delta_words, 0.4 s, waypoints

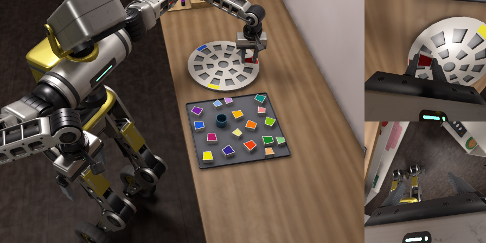R -262 880 531, 0 100 0, -52 0 -85, 110. L 233 1103 1190, 0 100 0, -100 0 1, 33. Base. Camera 1172, -2 78 63, 100 3 0

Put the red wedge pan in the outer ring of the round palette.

R right 0 L right 8 down 8 away 50 ccw 10 close 4 B500500500
